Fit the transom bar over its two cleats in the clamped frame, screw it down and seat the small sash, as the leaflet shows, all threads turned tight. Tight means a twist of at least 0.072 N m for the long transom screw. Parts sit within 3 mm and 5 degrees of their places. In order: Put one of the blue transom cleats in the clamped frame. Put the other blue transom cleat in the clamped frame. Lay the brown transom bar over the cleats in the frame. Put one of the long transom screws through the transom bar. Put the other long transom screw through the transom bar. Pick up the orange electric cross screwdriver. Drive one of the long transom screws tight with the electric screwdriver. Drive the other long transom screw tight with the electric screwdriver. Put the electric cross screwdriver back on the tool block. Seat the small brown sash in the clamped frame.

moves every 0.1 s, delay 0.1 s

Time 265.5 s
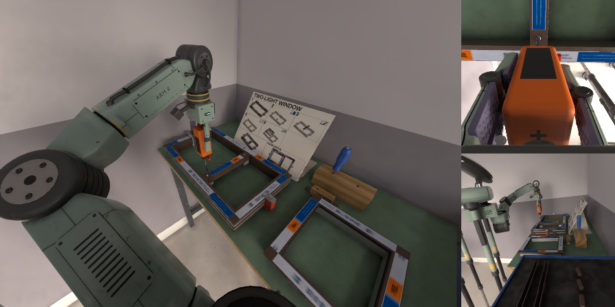C538 R478571357498600499565501424041e437543285

hold
hold
hold
hold
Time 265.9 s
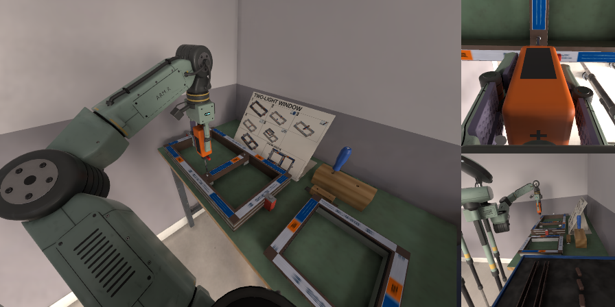C538 R478571357498600499565501424041e437543285

hold
hold
hold
hold
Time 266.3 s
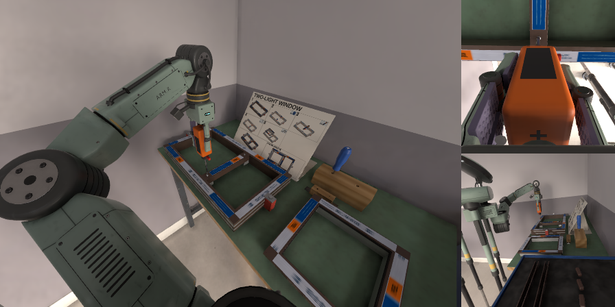C538 R478571357498600499565501424041e437543285

hold
hold
hold
hold
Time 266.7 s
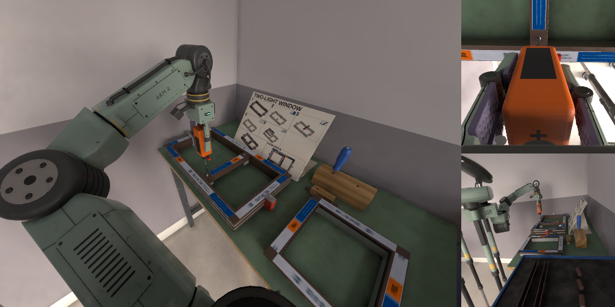C538 R478571357498600499565501424041e437543285

hold
hold
R499510500499501500500
hold
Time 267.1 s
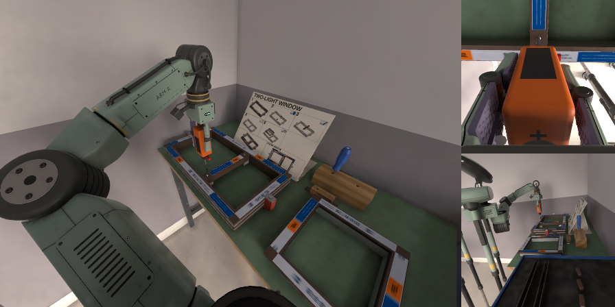C538 R478571357498600500565501424041e437543285

hold
hold
hold
hold
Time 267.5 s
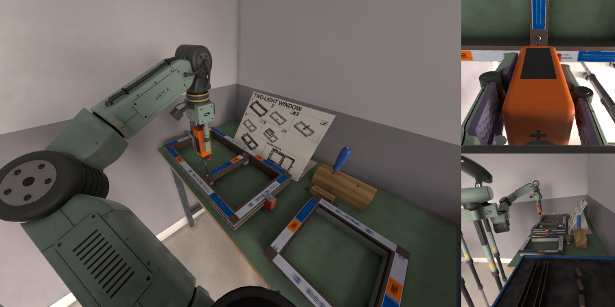C538 R478571356498600500565501424041e436544285

hold
hold
hold
hold
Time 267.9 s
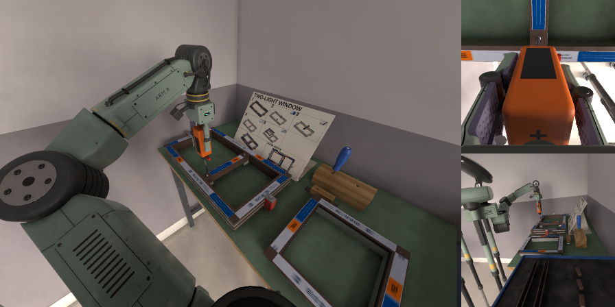C538 R478571356498600500565501424041e436544285

hold
hold
hold
hold
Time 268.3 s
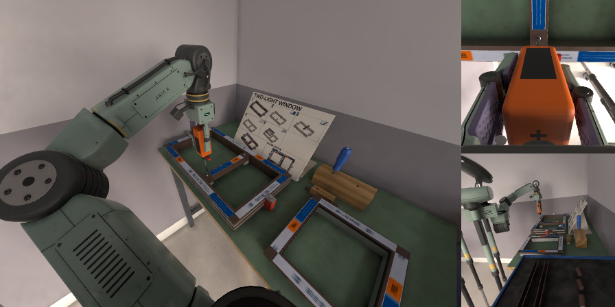C538 R478571356498600500565501424041e436544285

hold
hold
hold
hold
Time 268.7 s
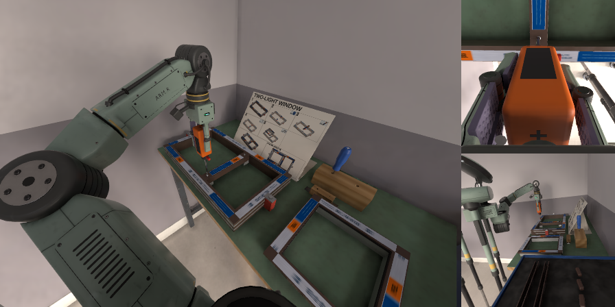C538 R478571356498600500565501424041e436544285

hold
hold
hold
hold
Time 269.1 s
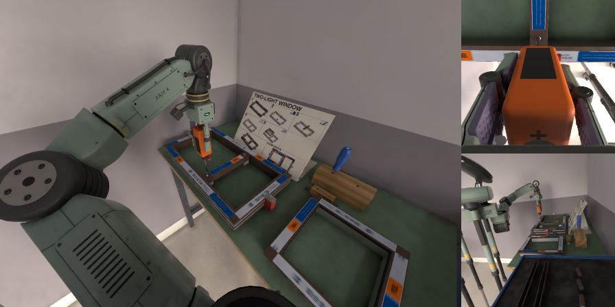C538 R478571356498600500565501424041e436544285

hold
hold
hold
hold
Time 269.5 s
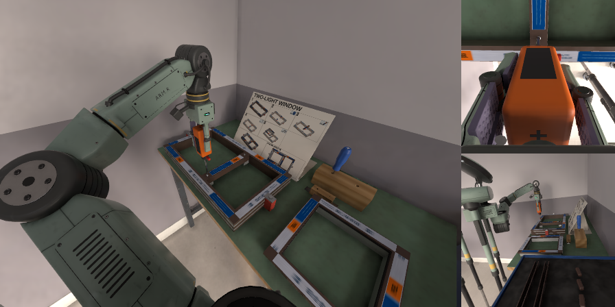C538 R478571356498600500565501424041e436544285

hold
hold
hold
hold
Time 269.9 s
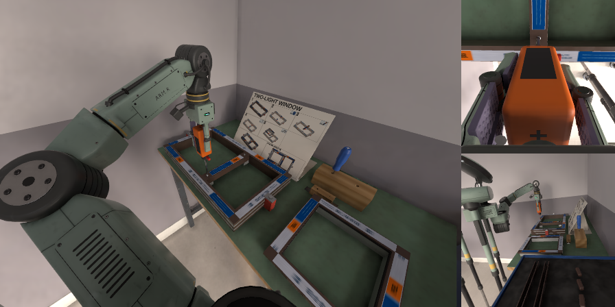C538 R478571356498600500565501424041e436544285

hold
hold
hold
hold
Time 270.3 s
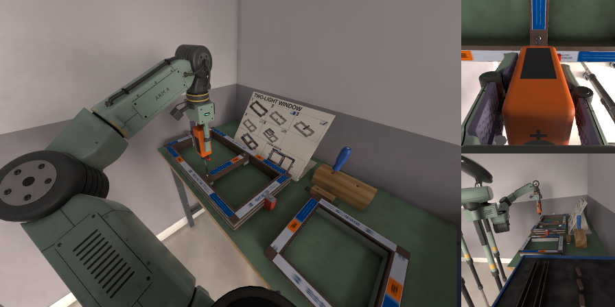C538 R478571356498600500565501424041e436544285

hold
R499509501
R499505501
R499501501
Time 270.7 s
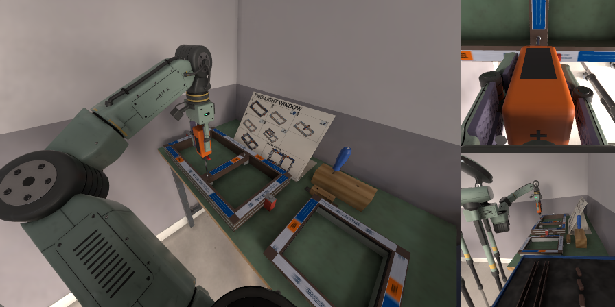C538 R477571356498600500565501424041e437544285

R500497500
R500493500e503493500
R500489500e503491499
R500489500
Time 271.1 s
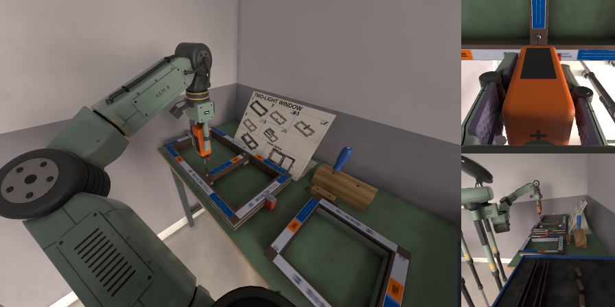C538 R477569356498600498565500424041e438541284

hold
R500498500
hold
hold
R500502499
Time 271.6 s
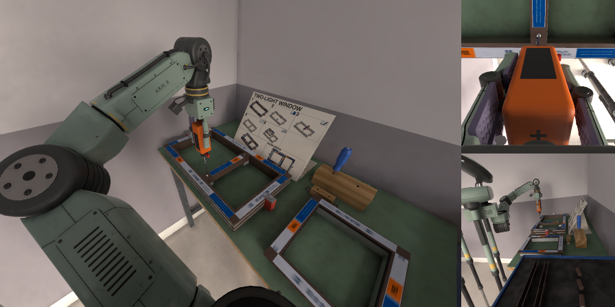C538 R477567356498600498565500424041e438541284

R500505499500499501500
R500506500
R500506500
R500506500
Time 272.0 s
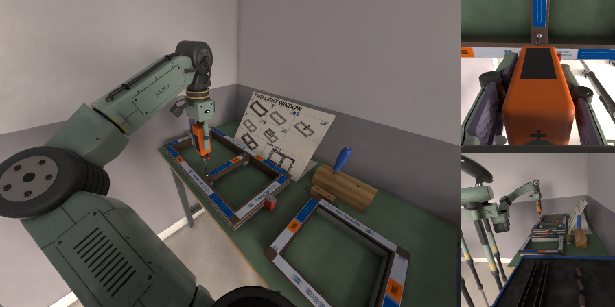C538 R477570356497600499565501424041e437542284

R500505499
R500504499
R500504500
hold
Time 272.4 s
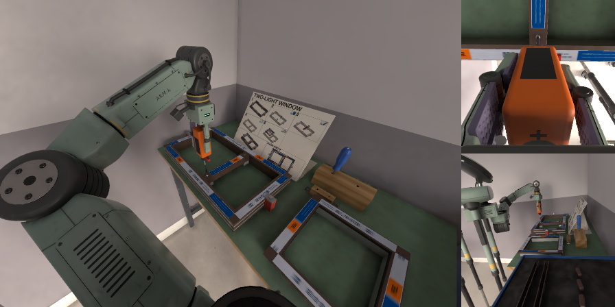C538 R477572356497600498565500424041e437544285

hold
R499504501
hold
hold
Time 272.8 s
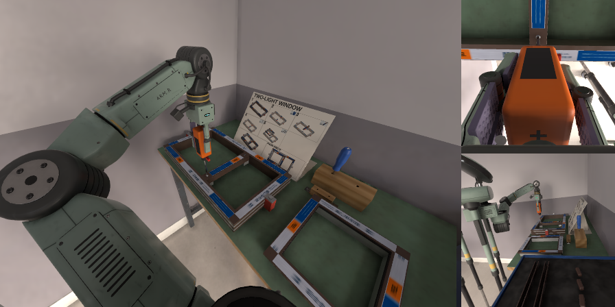C538 R477572356498600498565500424041e437544285

hold
R500504500
hold
hold
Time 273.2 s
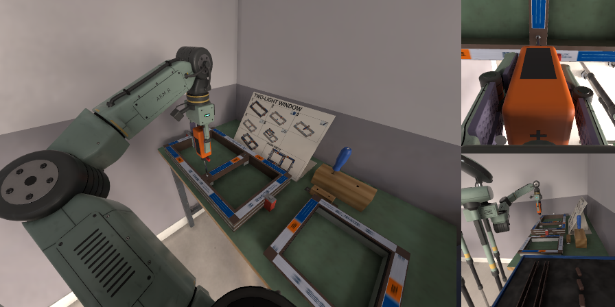C538 R477572356497600499566501425041e437544285

hold
hold
R500505501
hold
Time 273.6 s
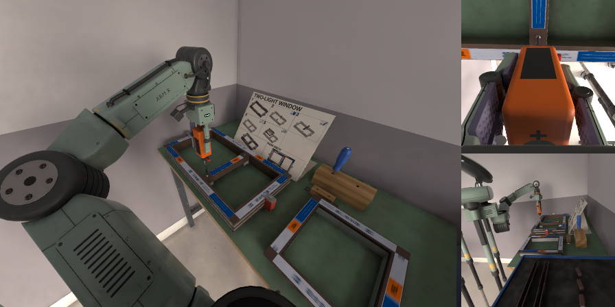C538 R477572356497600498566501425041e437544285

hold
hold
hold
hold
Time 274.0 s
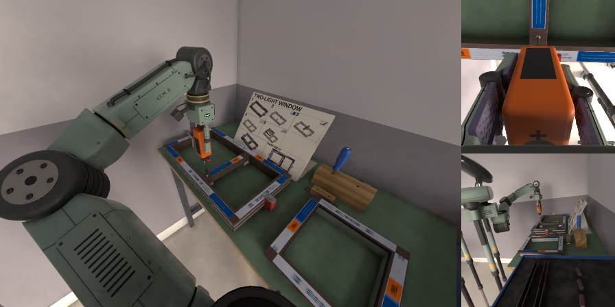C538 R477572356498600498567500425041e437544285

R500506500
hold
hold
R500506501
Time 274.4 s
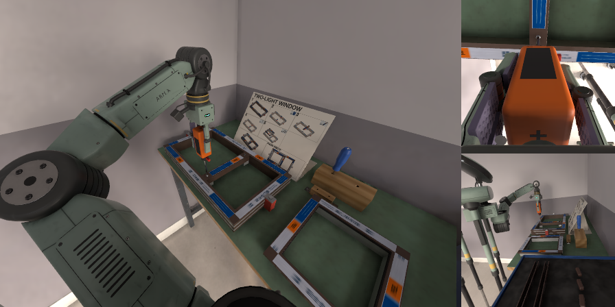C538 R477572356498600498567500426041e437544285

hold
hold
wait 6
R500492501e503494499
R503480499500501500500e507487500
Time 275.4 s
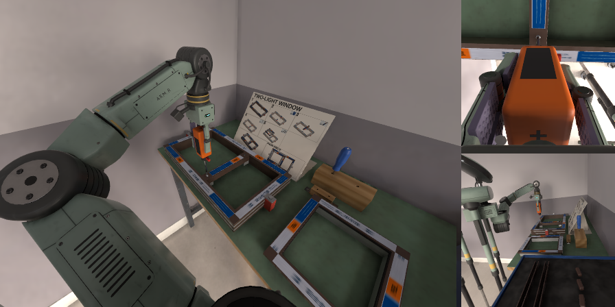C538 R477572356497600498566500425041e437543285

R519471493500496500500e510486504
R537470485501489501500e513487509
R547486483500485501500e512492511
R551494483500483500500e513492512
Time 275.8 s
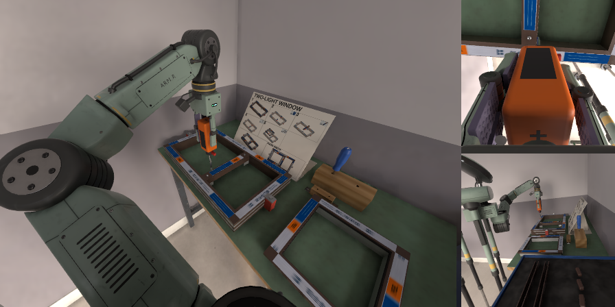C538 R485563353497600498572501430041e440539287

R552495481500483499500e515492513
R552495481500483499500
R552496482499483499500
R551495482499483499500
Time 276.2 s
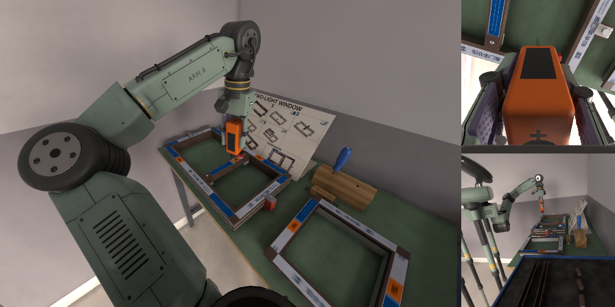C538 R510560344497600498588501453041e449533292

R552496482500483500500e524491517
R553496484500483500500e527495521
R552498487500483499500e530497523
R553498489500483499500e533499524
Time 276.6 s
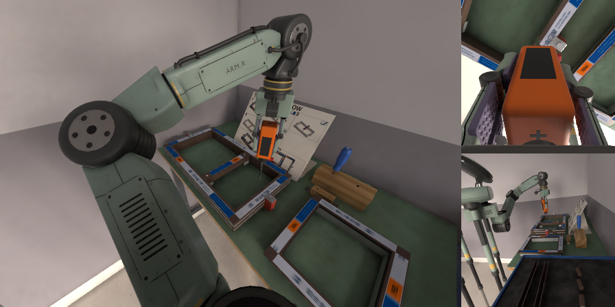C538 R533559337498600497597502477041e461529300

R555499491500482499500e539503528
R555500494500482499500e542506528
R554501497500483499500e544504524
R554501500500483499500e546498517
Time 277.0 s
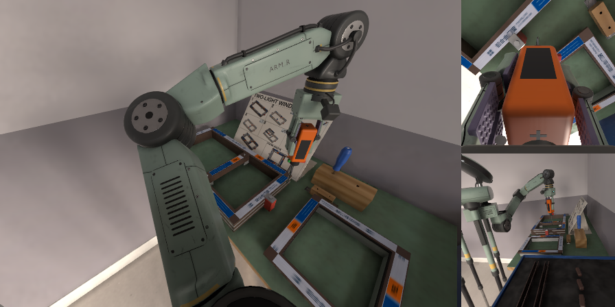C538 R557559334499600497600501503041e479531312

R554502502500483499500e547503516
R555503503501483500500e550503513
R555505504501483500500e549499507
R554503505501483499500e549503505
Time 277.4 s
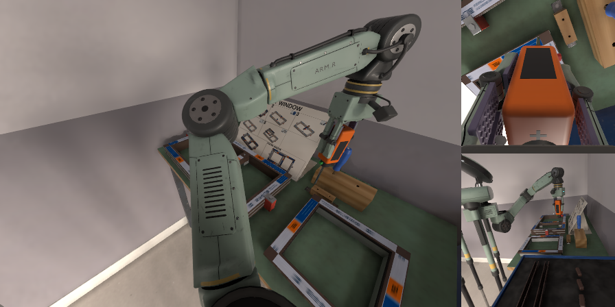C538 R580561334499600496596502528041e501531317

R555503505501482499500e553509505
R553505506501483499500e552507500
R551504506501484499500e550503494
R547503505501485499500e547502491
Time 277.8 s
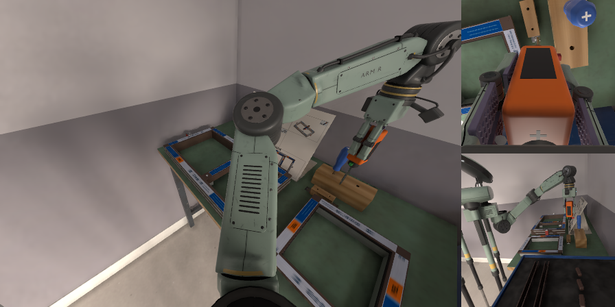C538 R604563336500600496585502552041e525534317

R536502504501489499500e536502491
R524501503501493499500
R511500503501496499500
R503499502
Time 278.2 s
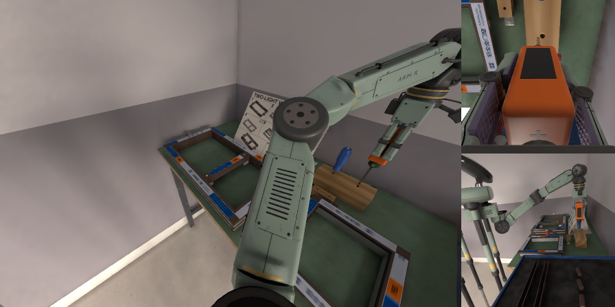C538 R617564338501600497577501564041e536535314

R500499501
hold
hold
R500503500
R500507500
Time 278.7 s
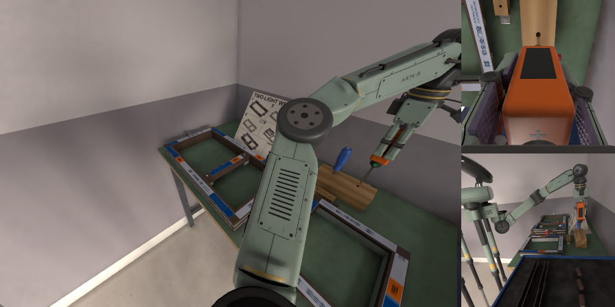C538 R618564338502600497576501565041e536535314

R499509501
R499510501
R499516500
R500522500
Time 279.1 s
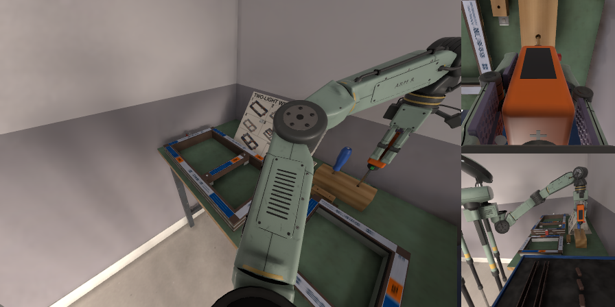C538 R618569338502600497576501565041e535538316

R500526500e491509507
R500525500500500499500e491508507
R500520499e493508506
R500515499e496507504
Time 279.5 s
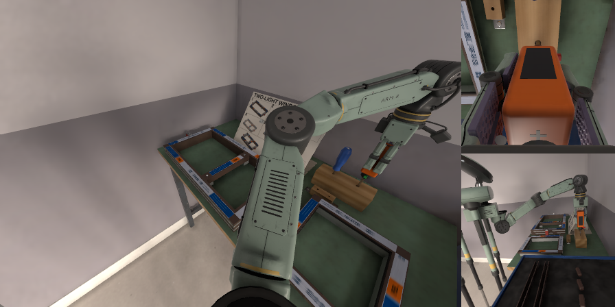C538 R618580338502600498576500565041e531542320

R500507499e498503502
hold
hold
hold
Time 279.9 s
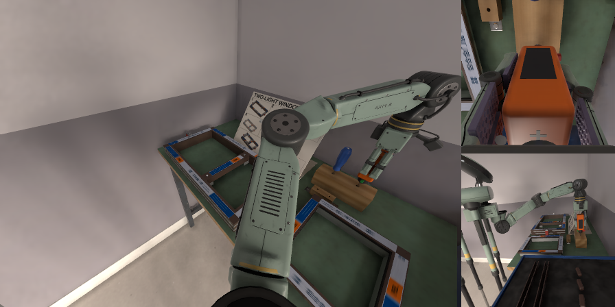C538 R618583338502600498576500565041e531542320

R500500500499500500518
hold
hold
hold
hold
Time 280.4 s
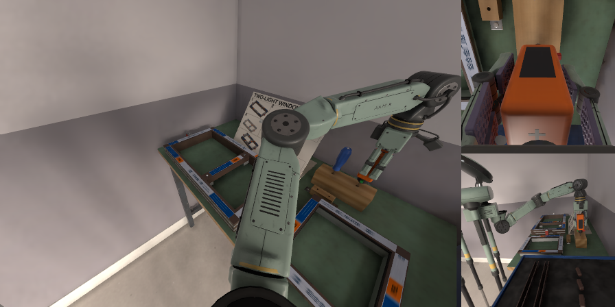C538 R618583338502600497576500565059e531543320

hold
hold
hold
R500488500500500500496
R500473500
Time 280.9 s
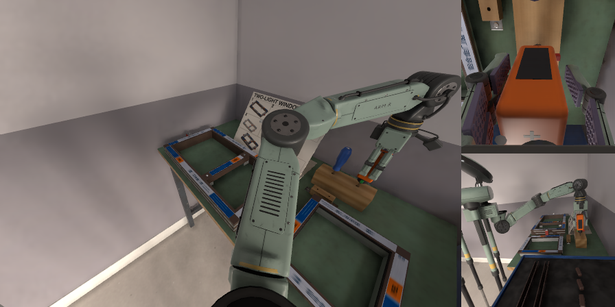C538 R618583338502600497576500565060e531543320

R501459499
R500452498501501500500e512479484
R497455490501506500500e507478485
R493462480501512500500e499482490
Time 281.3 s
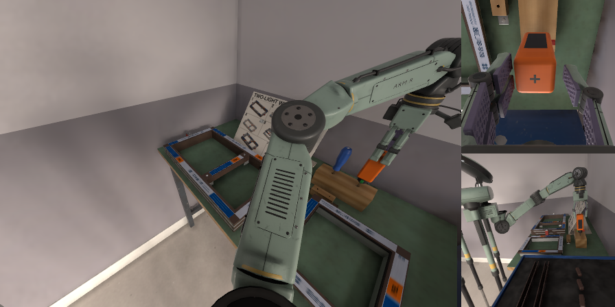C538 R617562336502600497579500562056e535534314

R488482465500521501500e485489498
R484500455500527501500
R482510450500531501500
R482515450500531501500
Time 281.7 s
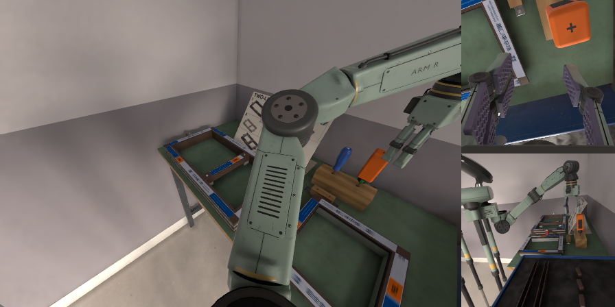C538 R611559319501600498596500529056e527532315

R484522454500528501500e482509509
R485530457499526500500e485512510
R486536461499524500500
R487539463499523501500
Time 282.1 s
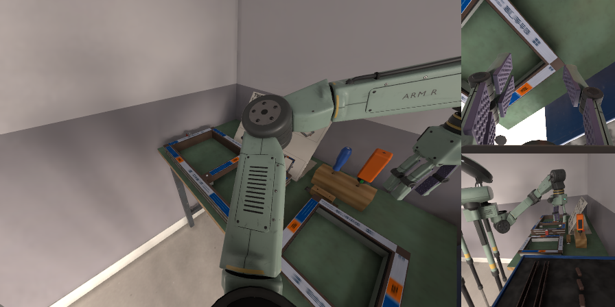C538 R605571300501600499599499490056e520537320

R487539463499523501500
R486538460500524500500
R486535460500524500500e502517507
R486534460499524500500e506516505
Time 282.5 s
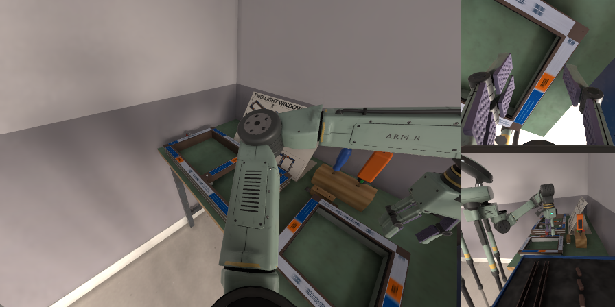C538 R599587284500600500590500456056e520545324

R487533460499524500500e509517505
R487530463499523500500e512516503
R490523471500518500500
R492516480500512500500
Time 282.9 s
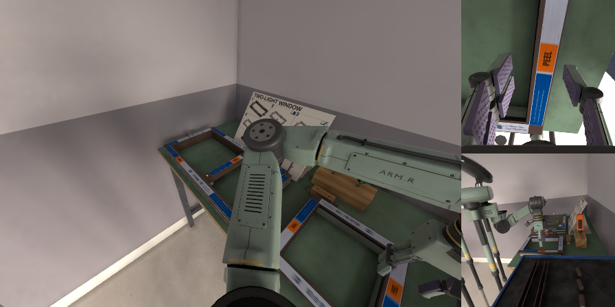C538 R594600268500600500571500429056e525551325

R496509489499507500500
R499503496
hold
hold
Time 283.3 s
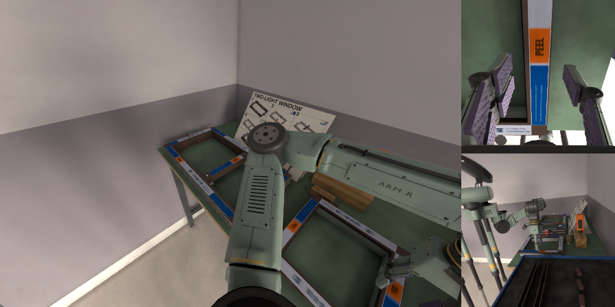C538 R592603265500600500566500425056e526553325

R500510501500500500494
R500522501
R500529500
R500529500
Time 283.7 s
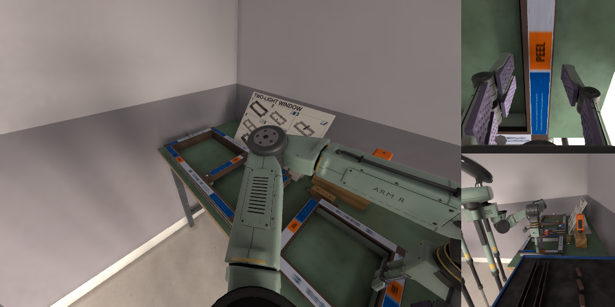C538 R593609265500600500566500425050e526555326

R500524500
R500518500
R500510500
hold
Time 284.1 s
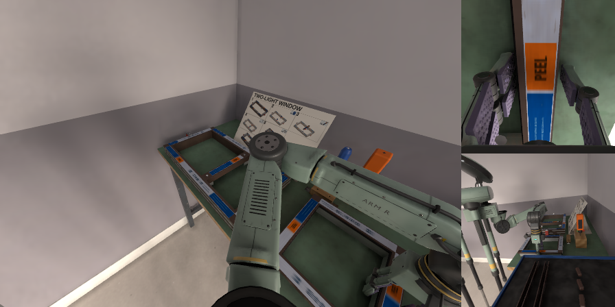C538 R593618265500600500566500425050e527561327

hold
hold
R500500500500500500460
R500500500500500500460
R500500500500500500460
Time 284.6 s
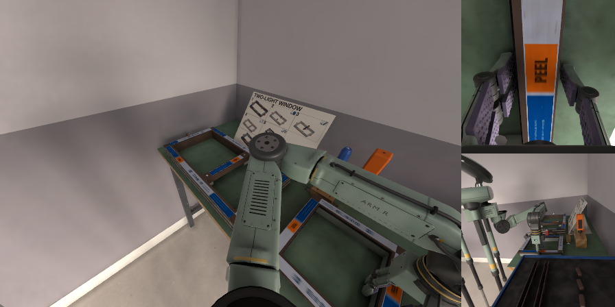C538 R593619265500600500566500425046e527561327

R500500500500500500460
R500500500500500500461
hold
hold
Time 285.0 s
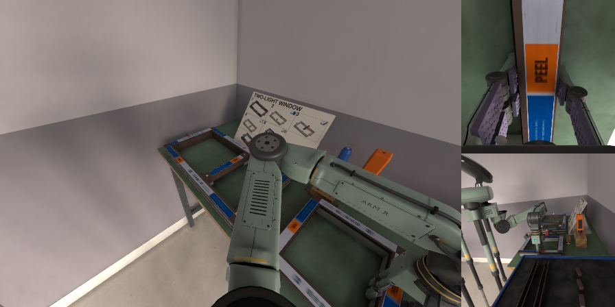C538 R593619265500600500566500425033e527561327

hold
hold
hold
R498489502e494494500
R496477505e490488499
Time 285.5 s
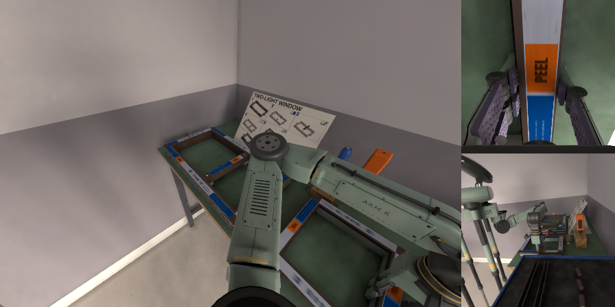C538 R592618265500600500566500425033e526560327

R494467507e486485499
R492461509
R492456509
R492458508
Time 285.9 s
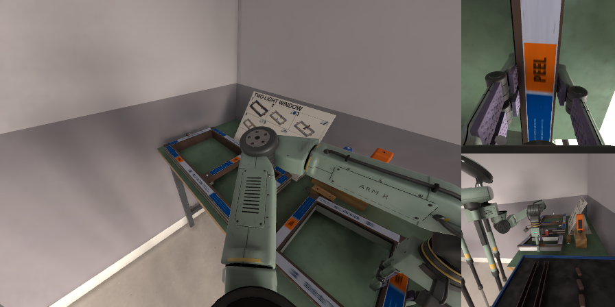C538 R590604269502600498566497425033e519554327

R494466506502500502500
R496476505
R498486503
hold
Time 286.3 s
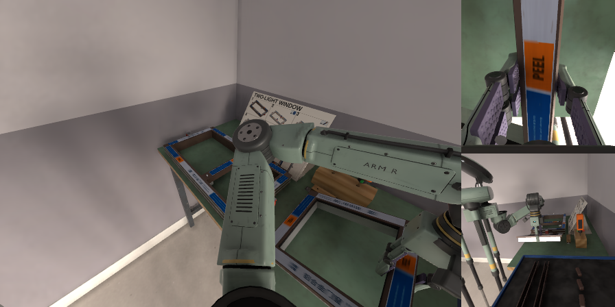C538 R587592271501600498566498425034e517551326

hold
hold
R497485501503500503500
R491473503504500504500
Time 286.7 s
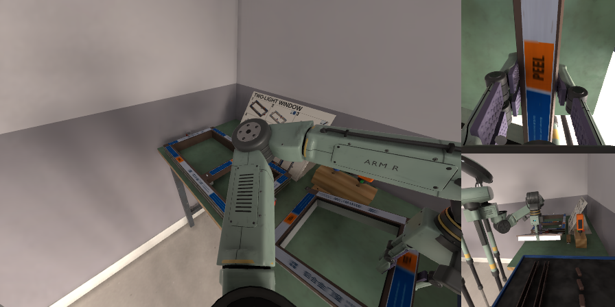C538 R587589271500600498566498425034e517550325

R475473509506500505500
R459480515507500505500e467488499
R451484519507500506500e457490498
R449486520507500507500e449483492
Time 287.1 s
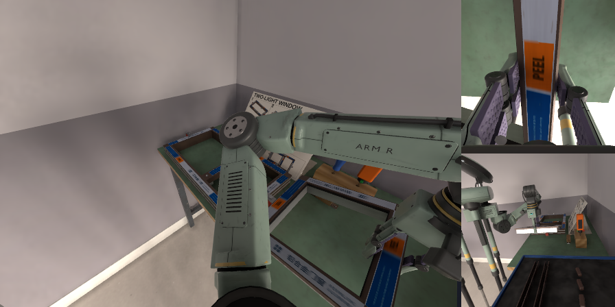C538 R572580277496600505566507425034e505545324

R451489521507501507500e446485489
R451490524507502506500e442488485
R452492528505503506500e438493481
R453494531504504505500e435493473
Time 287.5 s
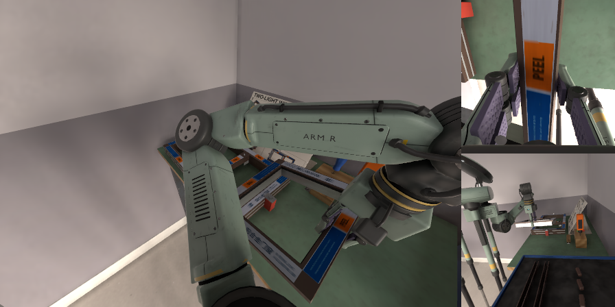C538 R551576287491599512562515423034e479542318

R456496533503505504500e435494467
R458497535503505503500e438494461
R458498537503505503500e443495456
R458498536503505502500e449495453
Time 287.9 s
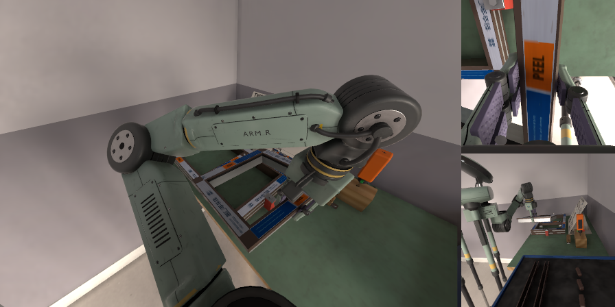C538 R533576302491599513555516418034e453543303

R458497536503505502500e457493452
R458497536503505502500e465497457
R458498537503506503500e473498461
R458498538503506502500e478498464
